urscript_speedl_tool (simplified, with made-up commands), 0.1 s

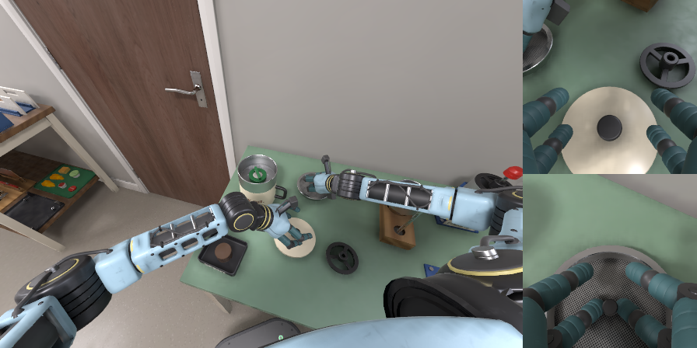R 198 603 484, -20 72 67, 96 0 29, 26, tips 18 -21 131, 19 21 131, -19 13 132, -19 -12 131. L 103 545 273, 70 69 19, 27 0 -96, 68, tips 19 42 131, 19 -42 131, -19 -42 131, -19 42 131. Base. Head -19 49. Camera 636, 0 76 65, 100 0 0

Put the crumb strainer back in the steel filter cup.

right: speedl(in_tool([0.084, 0.001, -0.084, 0.00, 0.00, 0.00]), a=5)
right: rq_move(195)
right: set_thumb([0.000, 0.000, 0.000])
right: set_index([0.000, 0.000, 0.000])
right: set_middle([0.000, 0.000, 0.000])
right: set_ring([0.000, 0.000, 0.000])
left: speedl(in_tool([0.000, 0.000, 0.000, 0.00, 0.00, 0.00]), a=5)
left: rq_move(98)
left: set_thumb([0.000, 0.000, 0.000])
left: set_index([0.000, 0.000, 0.000])
left: set_middle([0.000, 0.000, 0.000])
left: set_ring([0.000, 0.000, 0.000])
set_base([0.000, 0.000, 0.00])
set_head([0.00, 0.00])
